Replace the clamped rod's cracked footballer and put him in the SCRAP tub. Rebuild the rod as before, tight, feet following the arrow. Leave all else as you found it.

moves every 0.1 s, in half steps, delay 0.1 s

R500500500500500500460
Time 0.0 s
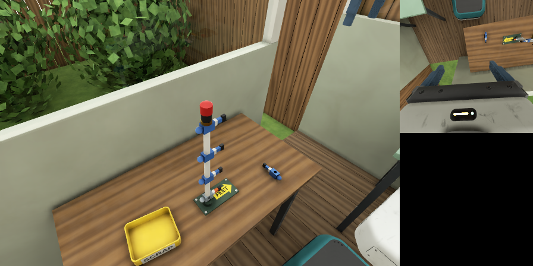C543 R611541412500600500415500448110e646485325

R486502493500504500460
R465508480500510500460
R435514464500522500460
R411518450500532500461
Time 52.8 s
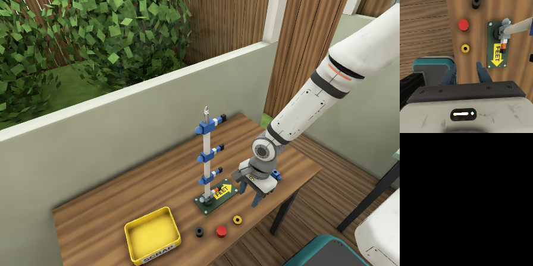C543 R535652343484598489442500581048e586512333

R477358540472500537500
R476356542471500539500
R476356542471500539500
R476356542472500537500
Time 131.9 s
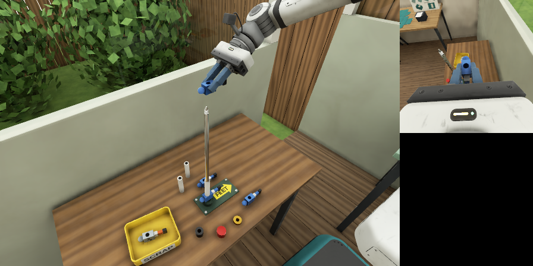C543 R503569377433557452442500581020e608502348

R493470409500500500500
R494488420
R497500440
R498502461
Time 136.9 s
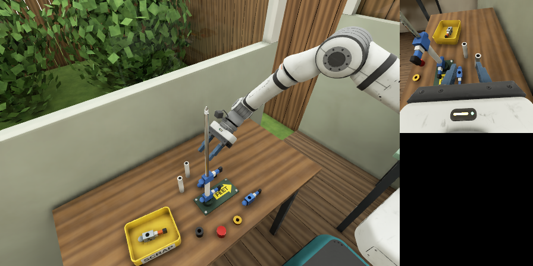C543 R496653389434557452441500581046e582553373

R468512515
R483506507
R492502503
hold
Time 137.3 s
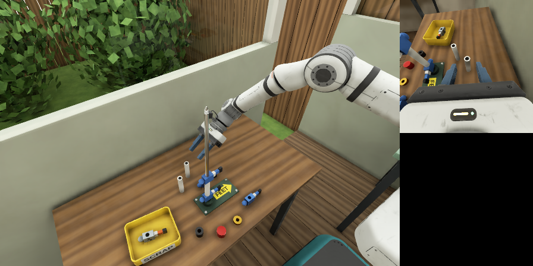C543 R490655392433557452442500581046e580558374

hold
hold
hold
R489518495
R481536488
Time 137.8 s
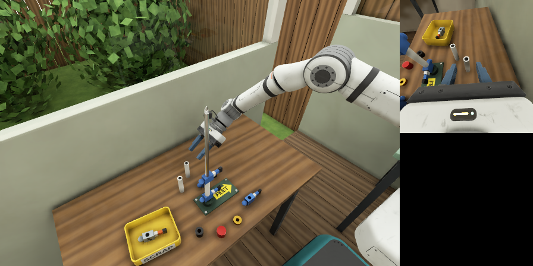C543 R490655392433557452442500581046e580558374

R474554480
R473556479
R473556479
R473550482500500500483
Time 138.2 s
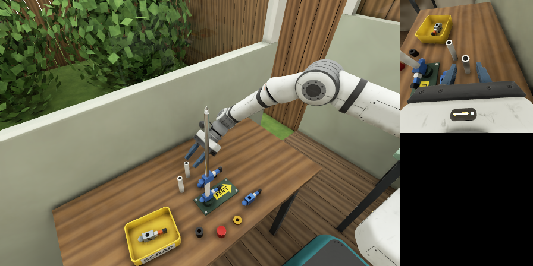C543 R484667388433557452442500581046e575570372

R480540485
R485528490
R493514496
hold
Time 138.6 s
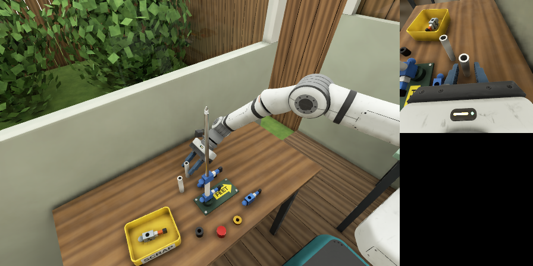C543 R481673386434557452441500581029e573577371

hold
R501498498500500500471
hold
R500500500
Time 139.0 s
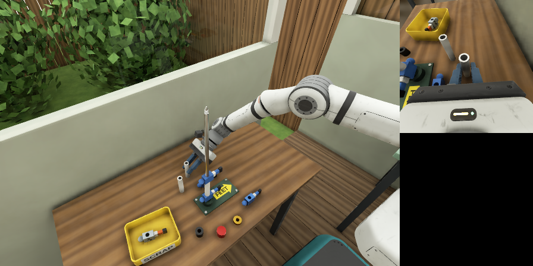C543 R481673385433557452442500581018e573577371

hold
hold
hold
R500474500
R501446498
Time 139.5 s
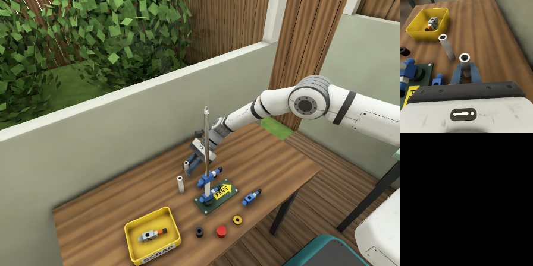C543 R481673386433557452442500581017e573577371

R501412498
R503396495
R504378493
R508368488
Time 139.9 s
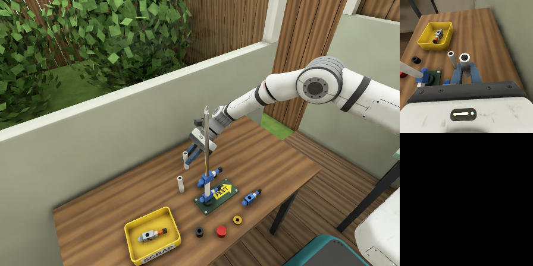C543 R481656385433557452442500581017e575563370

R509360487
R510360485
R508360484
R508360484
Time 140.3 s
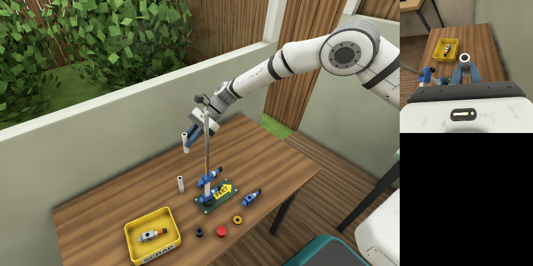C543 R483628383433557452442500581017e580542365

R510360485
R510360485
R511360483500500500500
R508360484
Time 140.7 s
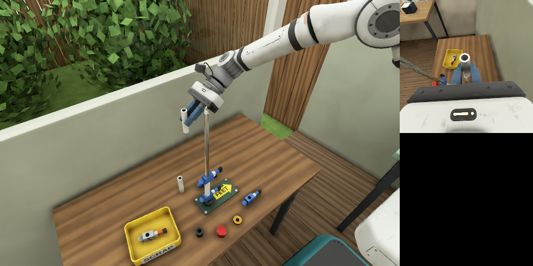C543 R484600380433557452442500581017e588524358

R510360485
R511362483
R518366473
R526376459
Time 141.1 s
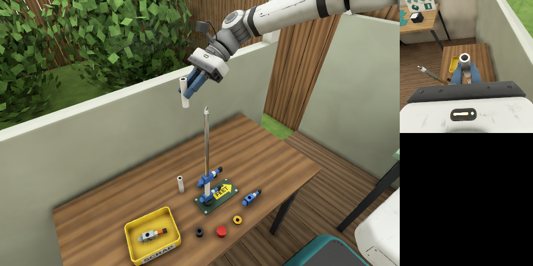C543 R487572376433557452442500581017e596512351

R537404440
R546438427
R547470425
R543488434
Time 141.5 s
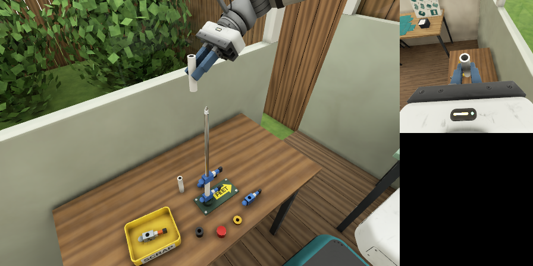C543 R495554362433557453442500581017e609498339

R533500449
R523502464
R512502481
hold
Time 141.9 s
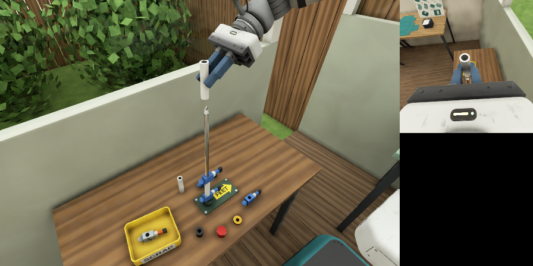C543 R500554354433557452442500581017e614494334

hold
hold
hold
R500518500
R499538502
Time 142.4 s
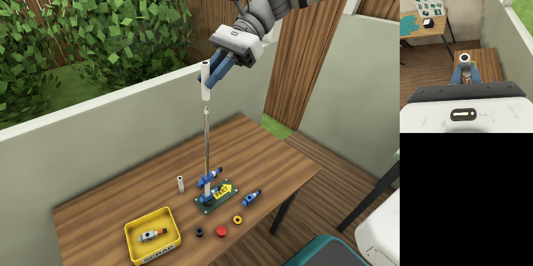C543 R500554354433557452442500581017e615494334

R499552502
R500554500
R503566499
R502582501
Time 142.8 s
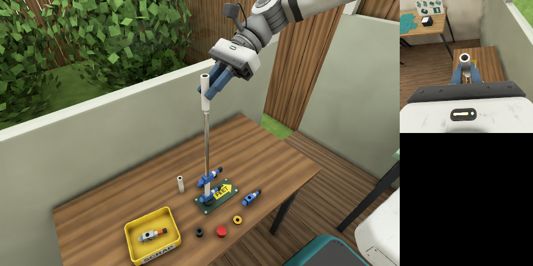C543 R500563354433557452442500581017e612495335

R499604502
R499620502
R499632502
R499632502
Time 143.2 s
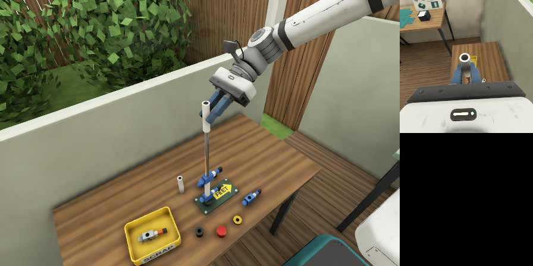C543 R501583354433557452441500581017e606500339

R499632502
R499628502
R499618502
R499604502
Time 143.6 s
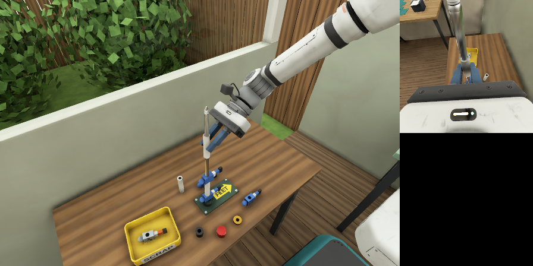C543 R501609354433557452442500581018e595510346

R499580502
R499558502
R499538502
R499528502
